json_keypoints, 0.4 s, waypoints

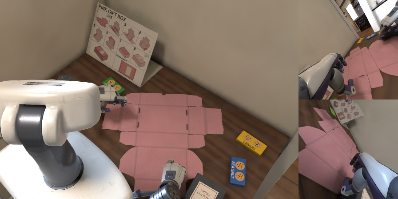R 360 -66 825, 29 -8 -95, 77 61 18, 30, tips 16 16 107, 16 78 108, 6 44 74, -10 40 66, -21 39 60. L 403 271 916, 26 -23 -94, -73 59 -35, 30, tips 16 -16 107, 16 -78 108, 6 -44 74, -10 -40 66, -21 -39 60. Base. Camera -14 -301 1866, 45 42 -79, 67 -74 -1
{"right": {"points": [325.3, -56.5, 939.5, 341.0, -81.5, 820.5, 379.7, -50.6, 829.8], "thumb": [15.8, 15.6, 107.0], "index": [16.1, 78.4, 107.6], "middle": [6.0, 43.6, 74.3], "ring": [-9.8, 40.2, 66.1], "little": [-21.3, 39.3, 59.7]}, "left": {"points": [371.1, 298.6, 1028.4, 384.6, 286.2, 907.2, 421.0, 256.4, 924.7], "thumb": [16.1, -15.6, 107.2], "index": [15.9, -77.9, 107.8], "middle": [6.0, -43.6, 74.4], "ring": [-9.6, -40.1, 65.9], "little": [-21.2, -39.4, 59.6]}, "base": [0.0, 0.0, 0.000]}

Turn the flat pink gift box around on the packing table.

{"right": {"points": [325.3, -56.4, 939.8, 341.1, -81.3, 820.8, 379.6, -50.6, 830.1], "thumb": [15.8, 15.4, 107.5], "index": [15.4, 78.6, 107.4], "middle": [6.0, 42.9, 74.3], "ring": [-9.8, 40.3, 65.4], "little": [-21.5, 38.5, 59.7]}, "left": {"points": [459.6, 164.7, 1017.3, 465.2, 160.3, 894.9, 500.7, 127.0, 908.1], "thumb": [16.0, -15.0, 107.0], "index": [16.0, -77.1, 108.5], "middle": [6.0, -43.3, 74.6], "ring": [-9.6, -40.0, 66.5], "little": [-21.1, -39.4, 59.7]}, "base": [0.0, -0.1, 0.000]}
